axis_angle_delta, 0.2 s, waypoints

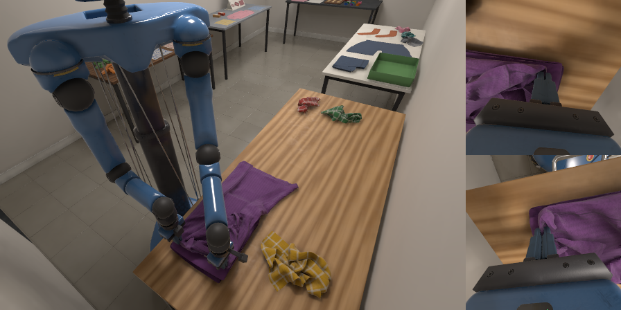R 410 -91 873, 3 2 -100, -47 88 0, 6. L 594 25 873, 0 0 -100, 43 -90 0, 2. Base. Camera 958 -96 1798, -65 34 -68, 49 87 -4

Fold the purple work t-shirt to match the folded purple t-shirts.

right position: 0.0 -0.1 -0.2; rotation: -0.83 -0.55 0.01 0.1; gripper: 0.7
left position: 0.1 -0.1 -0.2; rotation: 0.30 0.62 0.72 0.4; gripper: 0.0
base: 0.0 0.0 0.0
